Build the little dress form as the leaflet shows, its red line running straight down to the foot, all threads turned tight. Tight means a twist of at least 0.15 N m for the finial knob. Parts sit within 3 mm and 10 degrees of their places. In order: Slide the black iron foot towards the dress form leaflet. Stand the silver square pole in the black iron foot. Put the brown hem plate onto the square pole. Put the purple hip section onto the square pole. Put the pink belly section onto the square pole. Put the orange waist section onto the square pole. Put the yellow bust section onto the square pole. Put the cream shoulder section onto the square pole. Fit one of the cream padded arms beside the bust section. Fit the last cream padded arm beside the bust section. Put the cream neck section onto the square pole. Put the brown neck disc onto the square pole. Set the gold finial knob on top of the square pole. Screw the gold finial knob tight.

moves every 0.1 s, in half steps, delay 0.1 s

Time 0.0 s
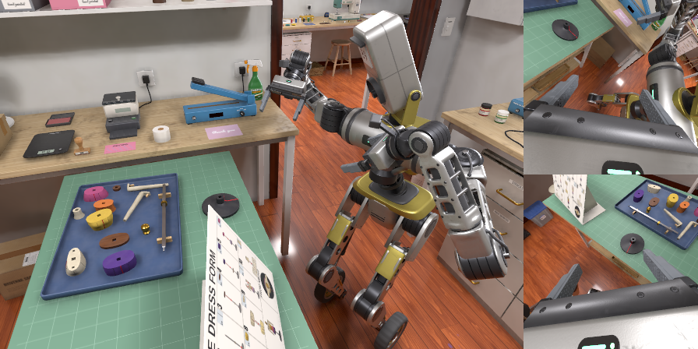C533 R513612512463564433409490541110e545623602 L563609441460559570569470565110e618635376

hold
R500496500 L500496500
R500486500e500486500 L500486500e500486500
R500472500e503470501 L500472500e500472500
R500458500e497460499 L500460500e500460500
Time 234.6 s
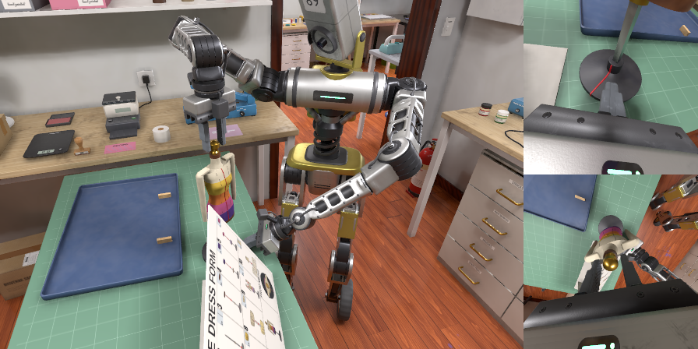C533 R472594427500600500569500572034e449546495 L482679426417556505506500600000e585605428

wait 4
R499502498
hold
hold
hold
R497502499500466500500
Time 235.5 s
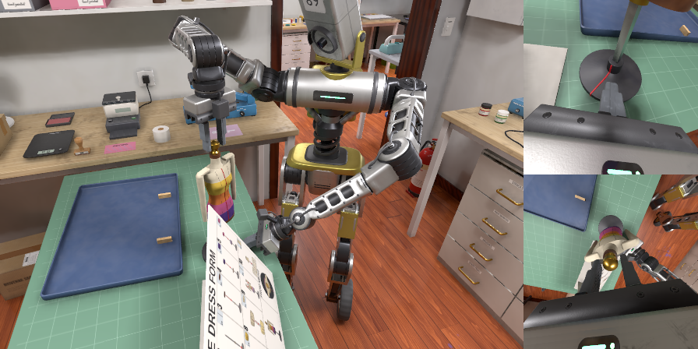C533 R472594427500600500569500572034e449546495 L482679426417556505506500600000e585605428

R497502499500430500500
R499502498502408499500
R499502498502400499500
R497502499500396500500e492514497
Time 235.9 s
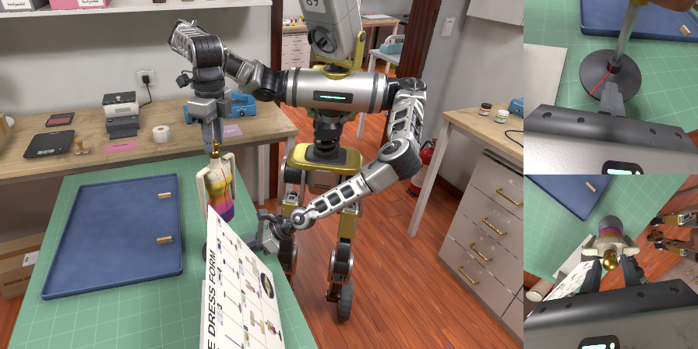C533 R472595427500600500523500597034e447549493 L482679426417556505506500600000e585605428

R497500499500394500500
R499500498500394500500
R499502498500394500500
R499502498500394500500e494512496
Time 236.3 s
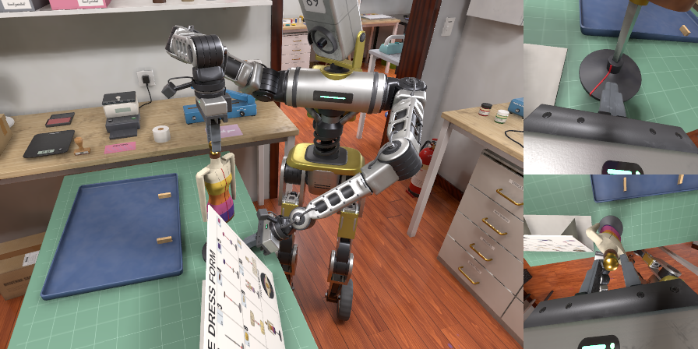C533 R472594427500600500456500590034e446552493 L482679426417556505506500600000e585605428

R498502501500394500500
R500500500500394500500
R499502498500394500500
R499502498502394499500e497510495
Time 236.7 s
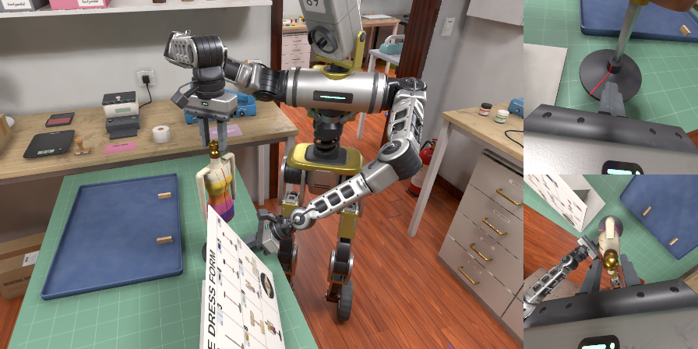C533 R472594427499600500405500531034e444555492 L482679426417556505506500600000e585605428

R497502499502394499500
R499500498500394500500
R499500498499394498500
R499502498500394500500e496508497
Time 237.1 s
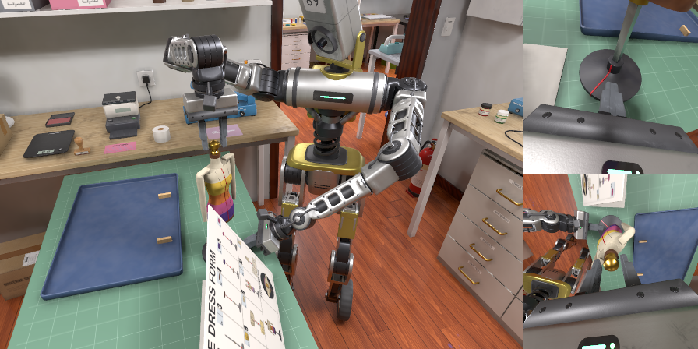C533 R472594427500600500416500446034e443559490 L482679426417556505506500600000e585605428

R497502499500394500500
R499500498500394500500
R499502498500394500500
R497502499500394500500e498508496
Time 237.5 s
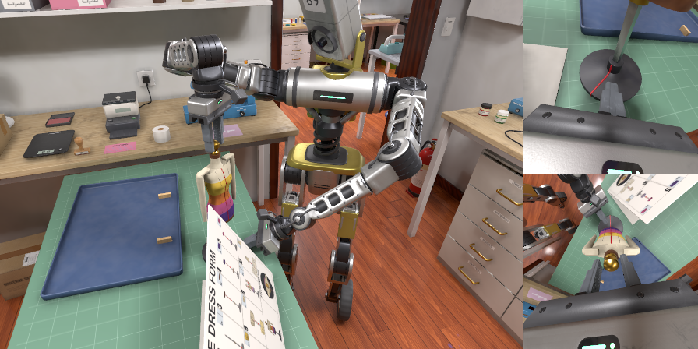C533 R472594427500600500480500402034e443561489 L482679426417556505506500600000e585605428

R498502501502394499500
R499500498502394499500
R499502498500394500500
R499502498500394500500e502494504
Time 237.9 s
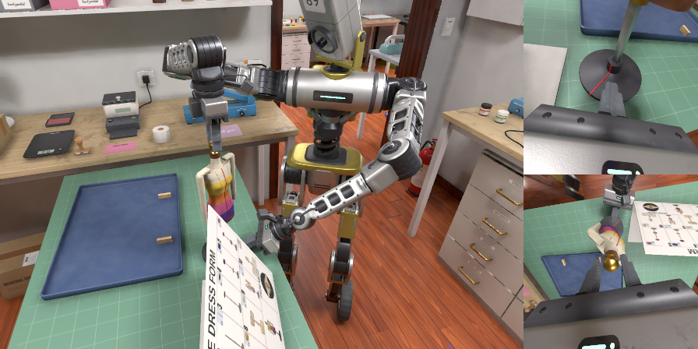C533 R472594427500600500556500417034e442563488 L482679426417556505506500600000e585605428

R497500499500394500500
R499498498500394500500e502498499
R499502498500396500500
R499502498500404500500
